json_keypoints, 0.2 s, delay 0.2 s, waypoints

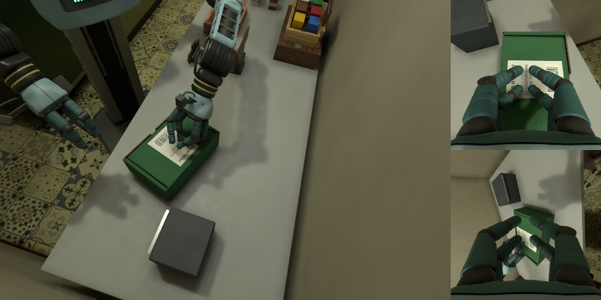R 530 -224 179, 69 21 -69, -66 -20 -72, 13, tips 19 -14 131, 19 14 131, -19 14 131, -19 -15 131. L 611 -44 102, 19 -65 -74, -96 -27 -1, 8, tips 19 12 131, 19 -12 131, -19 -13 131, -19 12 131. Base. Camera 921 -195 653, -35 36 -87, 62 78 7
{"right": {"points": [447.0, -248.7, 262.0, 540.6, -220.5, 190.6, 519.0, -227.2, 167.1], "thumb": [18.7, -14.5, 131.1], "index": [18.6, 14.3, 131.2], "middle": [-18.6, 14.3, 130.8], "ring": [-18.6, -14.7, 131.0]}, "left": {"points": [587.6, 33.4, 190.5, 597.2, -47.8, 101.6, 623.9, -40.2, 101.8], "thumb": [18.8, 11.9, 131.3], "index": [18.6, -12.0, 131.3], "middle": [-18.6, -12.6, 131.1], "ring": [-18.6, 11.7, 131.3]}, "base": [0.0, 0.0, 0.000]}

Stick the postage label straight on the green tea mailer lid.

{"right": {"points": [447.6, -250.1, 261.9, 541.4, -221.2, 190.9, 519.1, -228.2, 166.5], "index": [18.6, 15.1, 131.2], "middle": [-18.6, 14.4, 130.7], "ring": [-18.6, -14.8, 131.0]}, "left": {"points": [564.2, 26.9, 195.9, 572.7, -54.2, 106.6, 600.0, -46.6, 106.8], "thumb": [18.8, 12.5, 130.6], "index": [18.6, -12.2, 131.4], "middle": [-18.6, -12.6, 131.7], "ring": [-18.6, 12.0, 131.0]}, "base": [-0.1, 0.1, 0.000]}
